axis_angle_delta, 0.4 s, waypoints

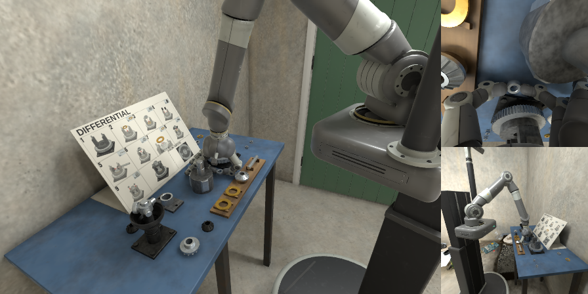R 464 241 5, 18 -7 -98, 76 64 10, 22, tips 0 -25 157, 30 117 163, 0 21 159, -30 118 163. Base. Camera -151 677 520, 71 -52 -47, -62 -78 -7

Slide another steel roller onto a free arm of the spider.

position: 0.0 0.0 0.4; rotation: 0.99 -0.13 -0.02 0.3; gripper: 0.7; thumb: 0.0 0.2 0.0; index: 0.0 -0.8 0.5; middle: 0.0 -0.5 -0.1; ring: 0.0 -0.8 0.6
base: 0.1 0.0 0.0
